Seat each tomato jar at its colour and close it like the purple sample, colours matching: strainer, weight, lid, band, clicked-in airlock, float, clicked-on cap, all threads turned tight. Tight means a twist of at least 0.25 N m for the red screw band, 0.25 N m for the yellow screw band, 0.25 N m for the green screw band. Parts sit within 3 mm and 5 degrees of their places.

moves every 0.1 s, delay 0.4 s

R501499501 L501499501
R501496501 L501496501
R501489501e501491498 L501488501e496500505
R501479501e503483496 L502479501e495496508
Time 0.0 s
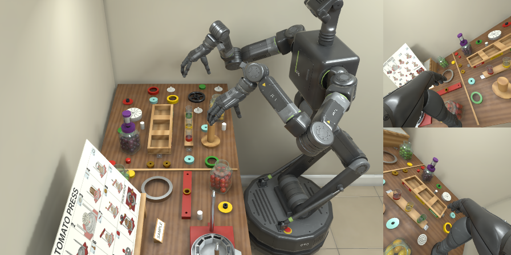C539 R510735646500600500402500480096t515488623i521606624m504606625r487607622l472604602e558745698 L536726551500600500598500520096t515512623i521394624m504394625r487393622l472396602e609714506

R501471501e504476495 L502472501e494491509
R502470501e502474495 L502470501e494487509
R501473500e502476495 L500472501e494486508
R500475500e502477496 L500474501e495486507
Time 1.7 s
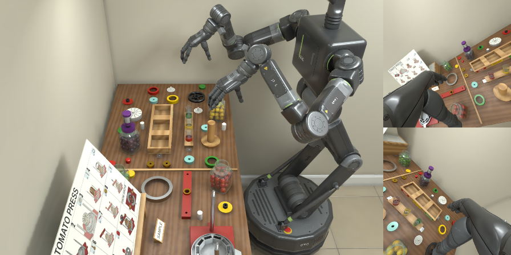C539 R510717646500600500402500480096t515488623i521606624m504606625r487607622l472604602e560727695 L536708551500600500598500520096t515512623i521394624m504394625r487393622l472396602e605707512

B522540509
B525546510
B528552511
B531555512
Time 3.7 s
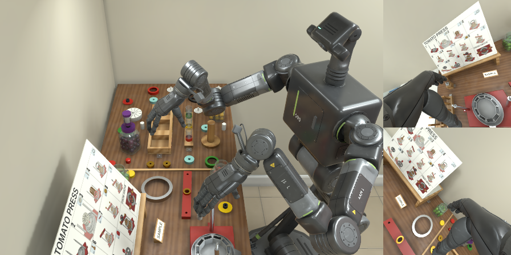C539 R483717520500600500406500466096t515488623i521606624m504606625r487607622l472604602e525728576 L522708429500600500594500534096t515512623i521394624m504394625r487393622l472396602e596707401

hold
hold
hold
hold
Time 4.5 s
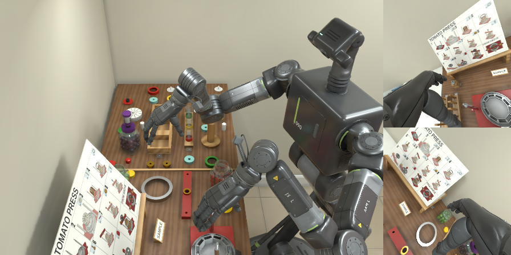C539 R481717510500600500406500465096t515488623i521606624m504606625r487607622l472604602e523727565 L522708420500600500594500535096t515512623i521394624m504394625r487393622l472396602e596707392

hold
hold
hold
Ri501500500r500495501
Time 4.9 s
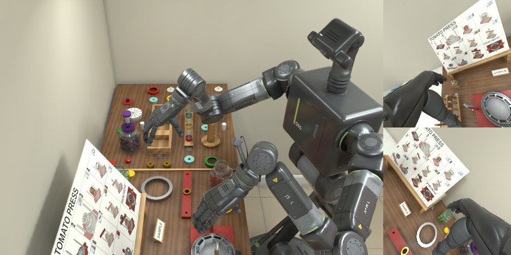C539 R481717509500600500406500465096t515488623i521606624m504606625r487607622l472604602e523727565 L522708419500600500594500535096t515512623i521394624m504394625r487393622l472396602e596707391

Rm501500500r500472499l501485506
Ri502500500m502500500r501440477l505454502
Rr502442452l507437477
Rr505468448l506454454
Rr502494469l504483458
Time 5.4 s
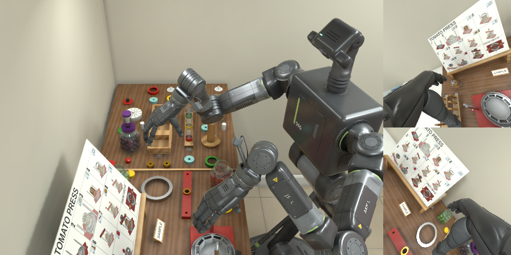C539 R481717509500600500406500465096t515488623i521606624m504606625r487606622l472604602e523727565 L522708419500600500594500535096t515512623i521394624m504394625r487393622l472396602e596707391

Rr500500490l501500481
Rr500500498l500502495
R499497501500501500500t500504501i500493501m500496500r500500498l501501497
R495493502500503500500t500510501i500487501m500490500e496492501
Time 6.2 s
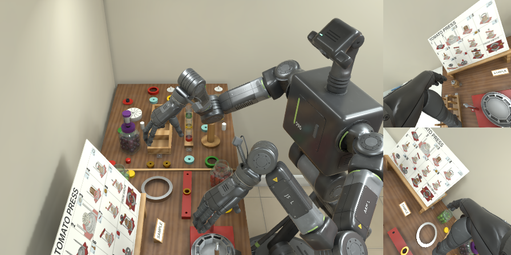C539 R481717509500600500406500465096t515488623i523605624m506606625r490540567l478539562e523727565 L522708419500600500594500535096t515512623i521394624m504394625r487393622l472396602e596707391

R458525509499507501500t500503500m500499500
R458530509500506501500t500513500i500493500m500495500r500500499l500500499
R459533509500506501500t500502500i499500500m500499500r500500501l500499500
R460536509500506501500t500499500i500501500m501499500r500500501
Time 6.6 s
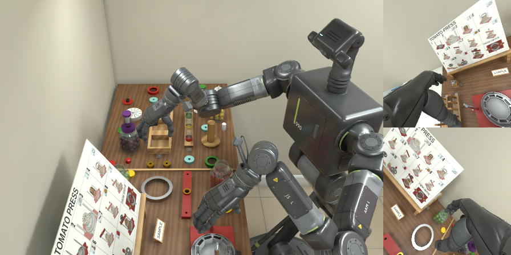C539 R475716510501600501404501472073t515502624i524588626m506592625r490540566l479539559e520722569 L522708419500600500594500535096t515512623i521394624m504394625r487393622l472396602e596707391

R462538509499506501500l500500501
R464539508499505501500t500497500
R467540507500505501500
R470541506500506501500
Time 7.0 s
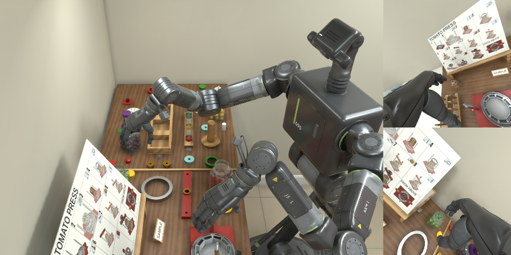C539 R456728514501600500402501482057t515513624i524584626m506585625r490540565l479539559e521723570 L522708419500600500594500535096t515512623i521394624m504394625r487393622l472396602e596707391

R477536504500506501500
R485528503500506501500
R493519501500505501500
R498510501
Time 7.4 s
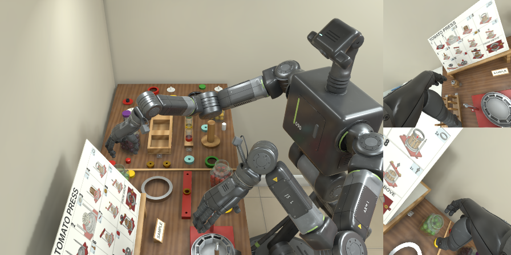C539 R441743517501600500401501489064t515508624i524586626m507586625r490540567l479539560e521724567 L522708419500600500594500535096t515512623i521394624m504394625r487393622l472396602e596707391

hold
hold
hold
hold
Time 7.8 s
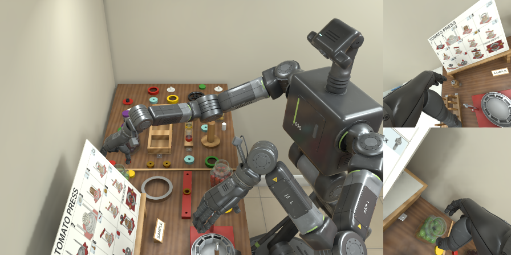C539 R434755518500600500400500497064t515507624i524586626m507586625r490540567l479539560e522725564 L522708419500600500594500535096t515512623i521394624m504394625r487393622l472396602e596707391

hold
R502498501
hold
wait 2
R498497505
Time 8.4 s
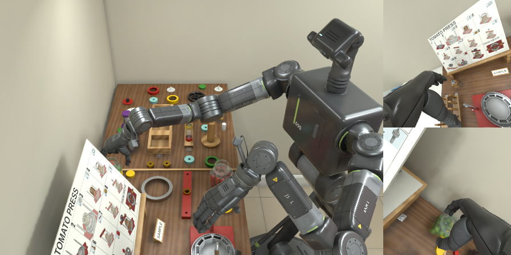C539 R434756518500600500400500498064t515507624i524586626m507586625r490540567l479539560e522726563 L522708419500600500594500535096t515512623i521394624m504394625r487393622l472396602e596707391

R493496510
R486496518
R482498522
R483500521
R488501515
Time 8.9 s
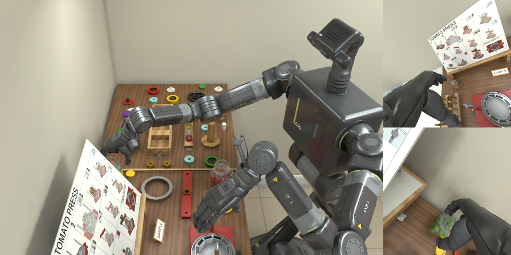C539 R434756519500600500400500498064t515507624i524586626m507586625r490540567l479539560e522726564 L522708419500600500594500535096t515512623i521394624m504394625r487393622l472396602e596707391

R494501508
hold
hold
hold
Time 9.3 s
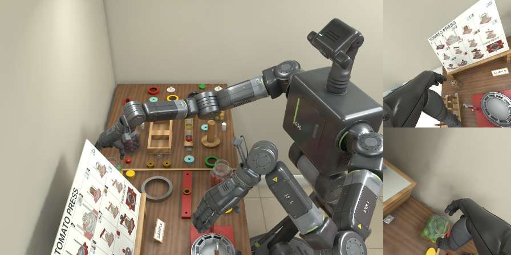C539 R427755527500600500400500498064t515507624i524586626m507586625r490540567l479539560e520722564 L522708419500600500594500535096t515512623i521394624m504394625r487393622l472396602e596707391

R500507501
R498515502t500503500i500498500m500497500
R499520502t500505500i500496500m500495500
R500518501m500495500
R501512501t500504500i500496500m500495500
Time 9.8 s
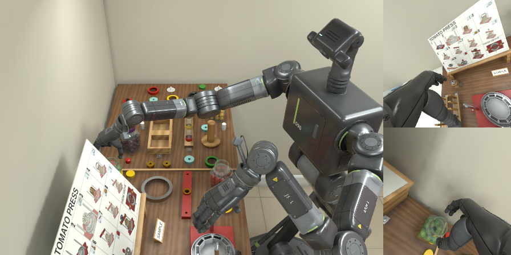C539 R426756528500600500400500498064t515507624i524586626m507586625r490540567l479539560e520721564 L522708419500600500594500535096t515512623i521394624m504394625r487393622l472396602e596707391

R501506501t500499500i500495500m500495500
R501501500t500499500m500495500
R501501500i500495500m500495500
Ri500495500m500495500
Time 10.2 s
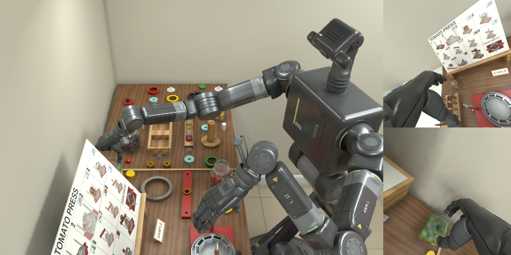C539 R425762528500600500400500498057t515511624i524583626m507582625r490540567l479539560e520722563 L522708419500600500594500535096t515512623i521394624m504394625r487393622l472396602e596707391

R501500501i500494500m500498500
Rt500501500i500499500
Rt501517498i499492498m499492497r500500498l500500498
Rt502533494i498484496m499485495r500500497
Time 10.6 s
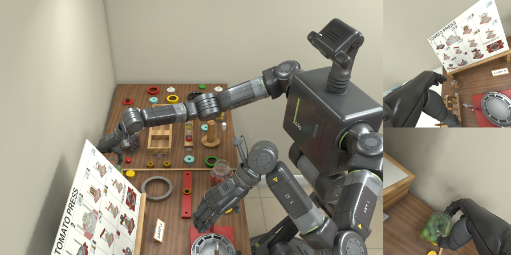C539 R425764528500600500400500498052t515510624i524578626m507576625r490540567l479539560e521723563 L522708419500600500594500535096t515512623i521394624m504394625r487393622l472396602e596707391

Rt504543488i498478494m499479492r500500497l501500497
Rt504541488i498478494r500500497
R502495501t504542487i497476494m500477492r500500497l501501497
R502487501r500500497
R502475501r500500497l500500498
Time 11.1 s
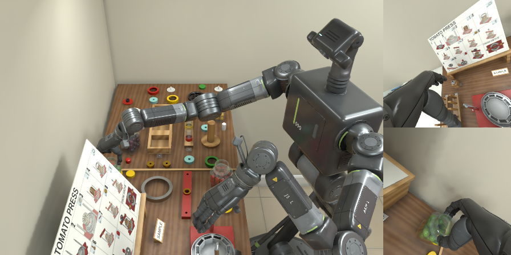C539 R425765528500600500400500498047t515513624i524575625m506574625r490540565l479539559e521723563 L522708419500600500594500535096t515512623i521394624m504394625r487393622l472396602e596707391

R501460501t504543486r500500497l500500498
R503447503
R505441508m499479492r500501498l500501498
R507437516
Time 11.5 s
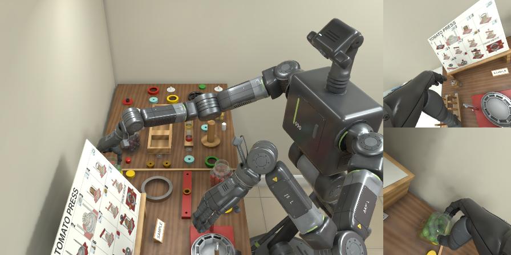C539 R425764529501600500400501498045t515513625i524574626m507573625r490540561l479540555e521723563 L521708419500600500594500535096t515512623i521394624m504394625r487393622l472396602e596707391

R510441524
R513445531500501500500r499501499l500501499
R515449536
R517453541
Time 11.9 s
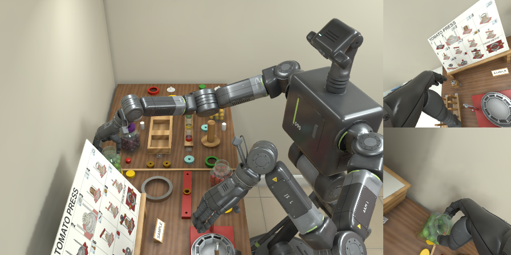C539 R425748530500600500400500498045t515513625i524574626m507573625r491540558l479540553e519718566 L521708419500600500594500535096t515512623i521394624m504394625r487393622l472396602e596707391

R518458544r500501499
R520464548
R521468551
R522473553
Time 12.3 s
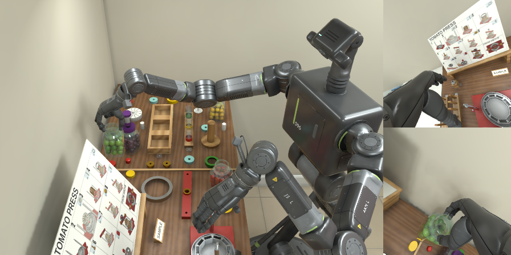C539 R430727541499600500400499499045t515514625i524574626m506573625r490541557l478542552e517713574 L521708419500600500594500535096t515512623i521394624m504394625r487393622l472396602e596707391

R522478555500501499500
R523483556e514496538
R523487556
R524491556
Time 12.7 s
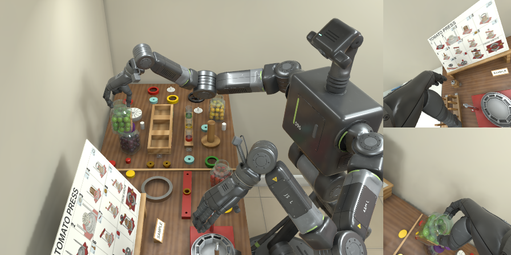C539 R436714559499600500400499499045t515514625i524574626m506573625r490542556l478542551e519711586 L521708419500600500594500535096t515512623i521394624m504394625r487393622l472396602e596707391

R524496556
R524501556
R523505555500501500500
R523510555
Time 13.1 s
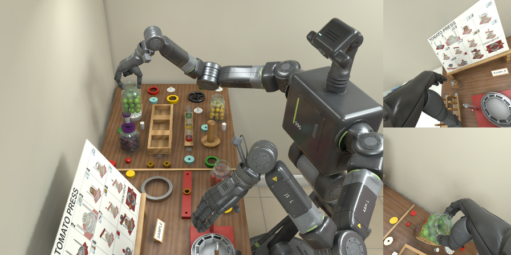C539 R445708581500600500400500500045t515514625i524574626m506573625r490542556l478542551e525710602 L521708419500600500594500535096t515512623i521394624m504394625r487393622l472396602e596707391

R523515553
R522521551
R521526548
R519532545
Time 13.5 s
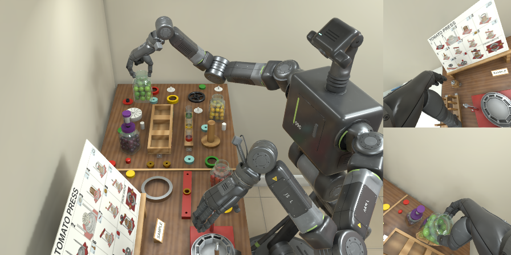C539 R453709603500600500400500500045t515514625i524574626m506573625r490542556l478542551e534712616 L521708419500600500594500535096t515512623i521394624m504394625r487393622l472396602e596707391

R518536541
R515541535500501500500
R513545528
R510545520
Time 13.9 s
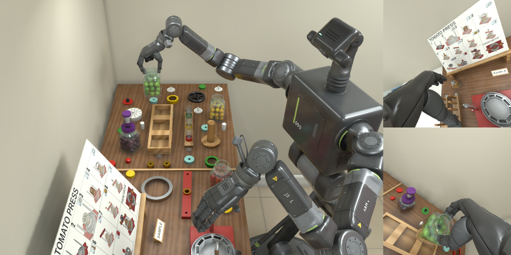C539 R461718623500600500400500500045t515514625i524574626m506573625r490542556l478542551e548715627 L521708419500600500594500535096t515512623i521394624m504394625r487393622l472396602e596707391

R507541513
R505531507
R503522503
R502512500t503543486r500501499
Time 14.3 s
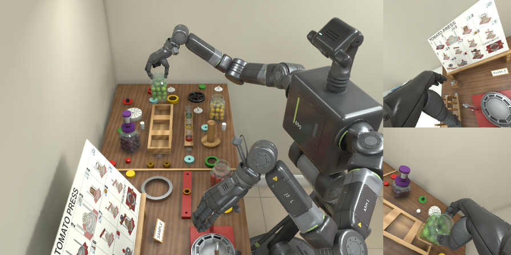C539 R466735638500600499400500501045t515514625i524574626m506573625r490542556l478542551e557724630 L521708419500600500594500535096t515512623i521394624m504394625r487393622l472396602e596707391

R501503499
R502499499
R502497499
R502497499
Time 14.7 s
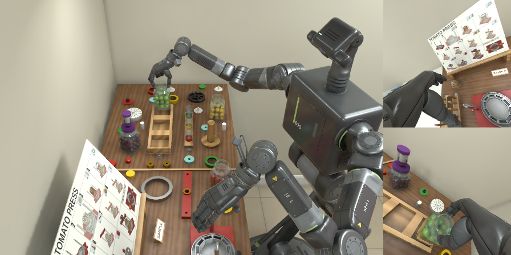C539 R468749642500600499400500501045t515514625i524574626m506573625r490542556l478542551e562732628 L521708419500600500594500535096t515512623i521394624m504394625r487393622l472396602e596707391

hold
hold
hold
hold
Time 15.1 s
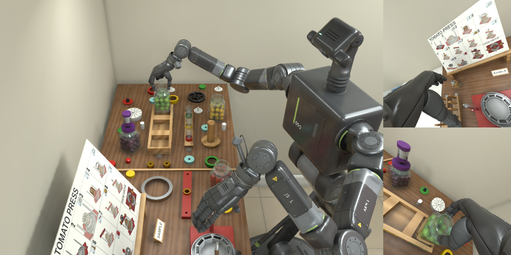C539 R468752642500600500400500501045t515514625i524574626m506573625r490543556l478542551e562733628 L521708419500600500594500535096t515512623i521394624m504394625r487393622l472396602e596707391

R502495498
hold
hold
hold
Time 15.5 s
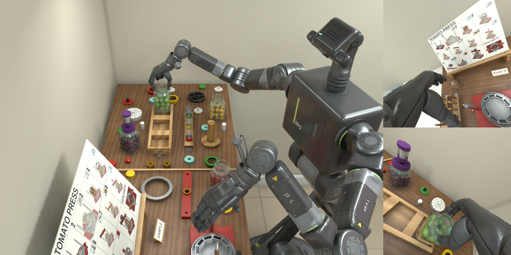C539 R468752642500600500400500501045t515514625i524574626m506573625r490543556l478542551e562733628 L521708419500600500594500535096t515512623i521394624m504394625r487393622l472396602e596707391

R501497498500499500500
R500499497
R500502497500499500500
R501504498
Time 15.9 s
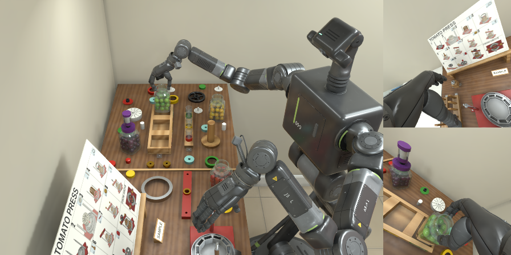C539 R468752642500600500400500501045t515514625i524574626m506573625r490543556l478542551e562733628 L521708419500600500594500535096t515512623i521394624m504394625r487393622l472396602e596707391

R502505499
R502504500
R502502500
hold
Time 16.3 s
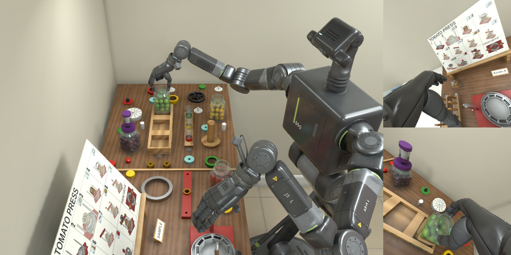C539 R468753641500600500400500500045t515514625i524574626m506573625r490543556l478542551e562733627 L521708419500600500594500535096t515512623i521394624m504394625r487393622l472396602e596707391

hold
hold
R501501499
R501507499
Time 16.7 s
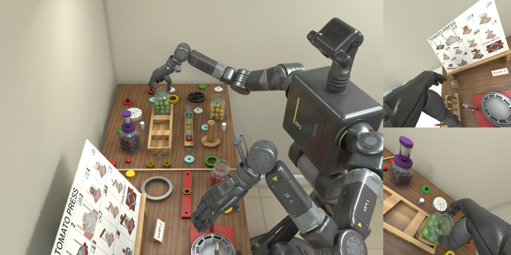C539 R468757641500600500400500500045t515514625i524574626m506573625r490543556l478542551e563735627 L521708419500600500594500535096t515512623i521394624m504394625r487393622l472396602e596707391

R502509499
R502506499
R502502499
R501503499t502533492i499482496m499484495
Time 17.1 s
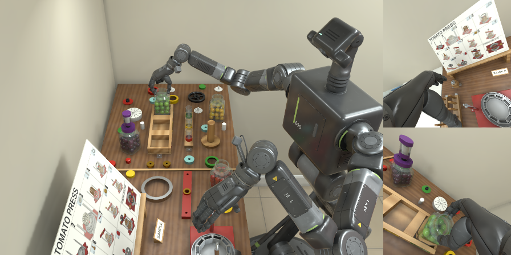C539 R468757641500600500400500500045t515514625i524574626m506573625r490543556l478542551e563735626 L521708419500600500594500535096t515512623i521394624m504394625r487393622l472396602e596707391

R501500499t500512499i500494499m500494499
R502497499t500499500i500501500m500501500
Rt501499500
Rt501499500i499502500m500502500
